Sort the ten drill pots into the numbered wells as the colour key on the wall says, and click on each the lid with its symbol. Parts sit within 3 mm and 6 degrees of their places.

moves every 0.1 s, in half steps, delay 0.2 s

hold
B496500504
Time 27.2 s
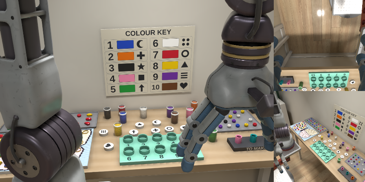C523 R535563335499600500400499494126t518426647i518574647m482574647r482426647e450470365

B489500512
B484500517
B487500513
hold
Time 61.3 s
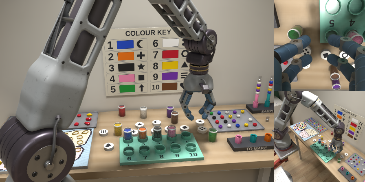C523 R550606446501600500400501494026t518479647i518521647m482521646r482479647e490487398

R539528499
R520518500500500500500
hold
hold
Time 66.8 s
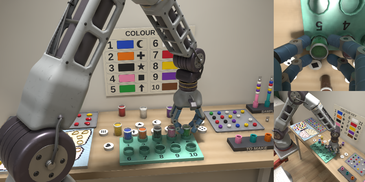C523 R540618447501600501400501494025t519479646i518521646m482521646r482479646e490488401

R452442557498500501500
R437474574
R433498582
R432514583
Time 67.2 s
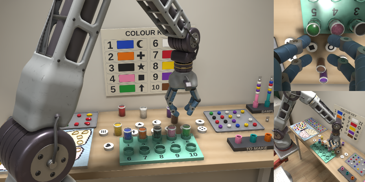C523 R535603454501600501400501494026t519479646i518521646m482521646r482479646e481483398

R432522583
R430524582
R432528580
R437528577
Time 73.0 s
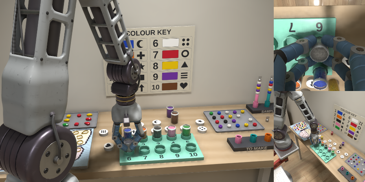C523 R489620427501600499400501494006t519489646i518511646m482510646r482490646e463475388

Rt500499500i500501500m500501500r500499500
Rt500498500i500501500m500502500r500499500
Rt500496500i500504500m500504500r500497500
Rt500492500i500508500m500509500r500490500
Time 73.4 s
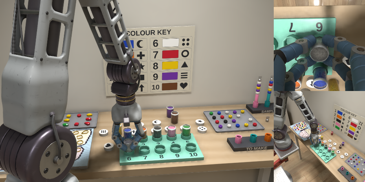C523 R489620427501600499400501494008t519488646i518512646m482511646r482489646e463475388

Ri500510500r500489500
Ri500506500m500506501r500493500
hold
hold
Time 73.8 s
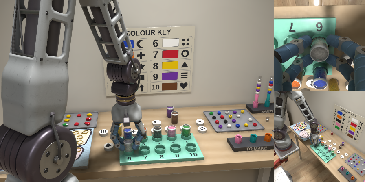C523 R489620427501600499400501494024t519480646i518520646m482519646r482480646e463475388

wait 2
R500484500
R501464502503500500500
R498434511
R497416527503500500500
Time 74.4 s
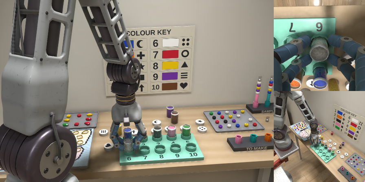C523 R489619427501600499400501494026t519480646i518521646m482521647r482479646e463475387

R491426556
R487454585503500500500
R486484604
R486500608
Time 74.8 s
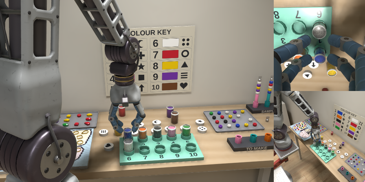C523 R489604432501600501400501494026t519480646i518521646m482521647r482479646e455472377

R486512611503500500500
R485516609504500502500
R485520606504500502500
R485522606
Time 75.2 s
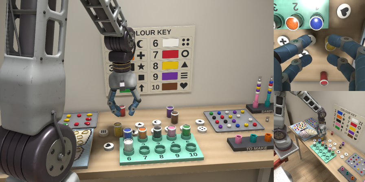C523 R486603455501600502400501494026t519480646i518521646m482521647r482479646e458475390

R486522608504500499500
R487524605
R488522597504500502500
R489522584504500502500
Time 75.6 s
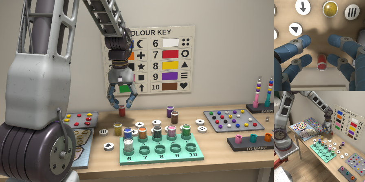C523 R483607474500600503400500494026t519480646i518521646m482521647r482479646e461482407

R491522563
R493520542
R500512520
hold
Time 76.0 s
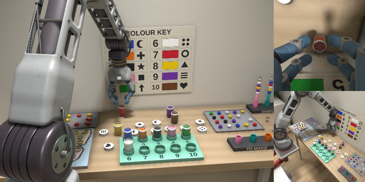C523 R480612495500600505400500494026t519480646i518521646m482521647r482479646e462490420

R500500500
hold
R499504498502500499500m500498500r500501500
R500528500t500504500i500496500m500495500r500505500
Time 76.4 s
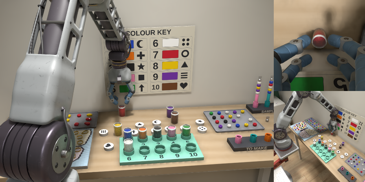C523 R480614497500600505400500494026t519480646i518521646m482521647r482479646e462491422

R500550500t500508500i500492500r500508500
R500552500t500506500i500490500m500495500r500504500
R500536500t500504500i500496500m500495500r500505500
R500518500t500503500i500496500m500495500r500504500
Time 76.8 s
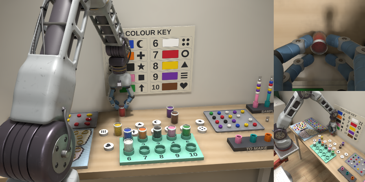C523 R480621497500600506400500494016t519485646i518517646m482517647r482484646e462493425

Ri500498499m500496499r500504499
Rt500503499i500495498m500496498r500505498
Rt500501500i500499500m500499500r500502500
Rt500502499i500497499m500496499r500504499
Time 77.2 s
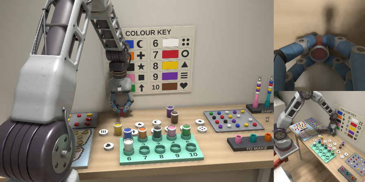C523 R480624497500600506400500494008t519488646i518512646m482512646r482488646e463495427

hold
R500496500i500496499
R501478494
R504456485
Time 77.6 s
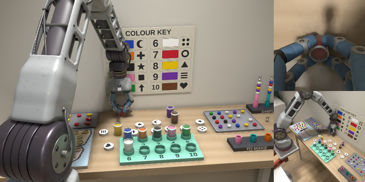C523 R480624497500600506400500494006t519489646i518511646m482511646r482489646e463495427

R514436461
R522430438
R526436420i500498499
R528452409497500500500
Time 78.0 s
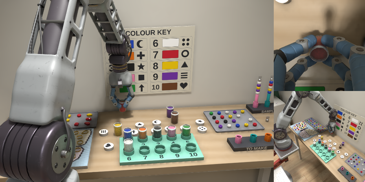C523 R482614492500600506400501494006t519489646i518511646m482510646r482489646e462490421

R532464404
R532472401
R531480399
R533488398
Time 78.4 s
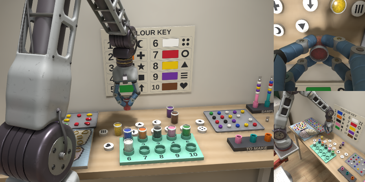C523 R488604473500600506400501494006t519489646i518511646m482510646r482489646e462481404

R533494398
R533500398498500497500i500497499
R533508398
R532518401
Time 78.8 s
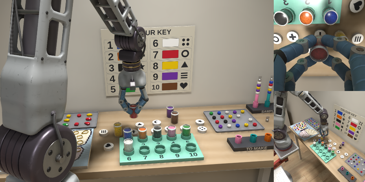C523 R495602452500600506400500494006t519489646i518511646m482510646r482489646e461475389

R529530410497500500500
R524540427
R515542452
R508536477
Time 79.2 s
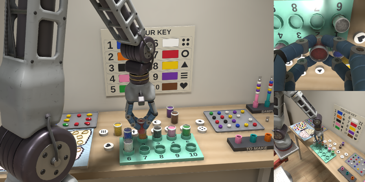C523 R501606432501600505400501494006t519489646i518511646m482510646r482489646e461473380

R503520493
R500508497
hold
hold
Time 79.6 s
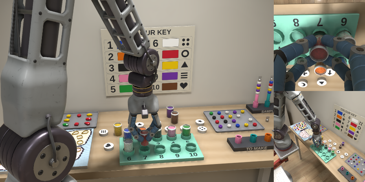C523 R502612427501600505400501494006t519489646i518511646m482510646r482489646e464474382

R498510501
R498520501
R500528500
R500528500
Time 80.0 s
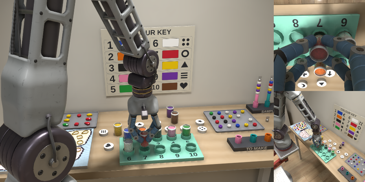C523 R502614427501600504400502494006t519489646i518511646m482510646r482489646e465474382

R501526502
R501520502
hold
hold
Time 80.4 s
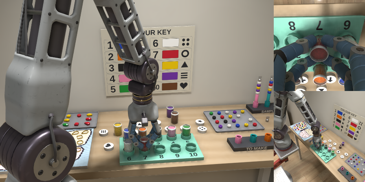C523 R502619427501600504400502494006t519489646i518511646m482510646r482489646e468476387

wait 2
Rt500501500i500499500m500499500r500502500
R500498500t500499500i500499500m500499500r500501500
Ri500501500m500501500r500499500
Rt500499500
